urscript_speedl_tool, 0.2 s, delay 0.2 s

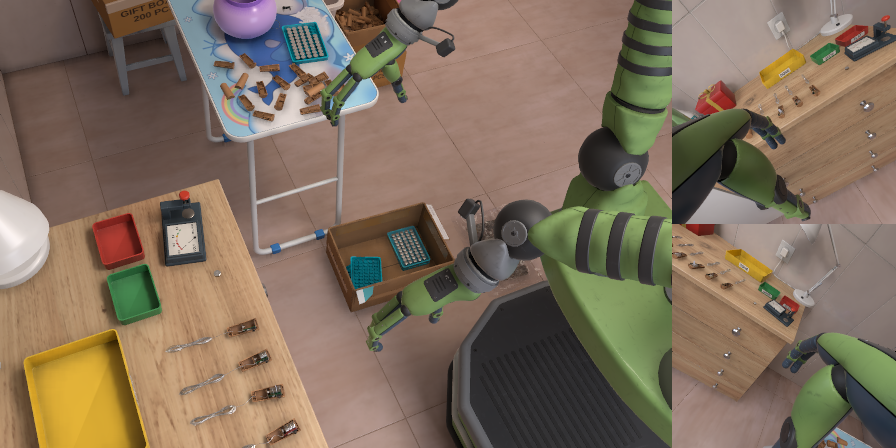R 113 919 869, 0 100 0, -92 0 -39, 118, tips 15 -28 141, 23 110 144, 6 110 144. L 179 952 457, 0 100 0, 92 0 39, 87, tips 20 -9 150, 23 -110 144, 6 -110 144. Camera 1042, 5 83 55, 100 -6 0

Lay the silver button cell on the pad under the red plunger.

speedl(in_tool([0.000, 0.000, 0.000, 0.00, 0.00, 0.00]), a=5) # right
rq_move(61) # right
set_thumb([0.262, 0.352, -0.110]) # right
set_index([0.013, 0.158, -0.089]) # right
set_middle([-0.007, 0.170, -0.037]) # right
speedl(in_tool([0.000, 0.000, 0.000, 0.00, 0.00, 0.00]), a=5) # left
rq_move(81) # left
set_thumb([0.004, -0.013, 0.001]) # left
set_index([0.000, 0.000, 0.000]) # left
set_middle([0.000, 0.000, 0.000]) # left
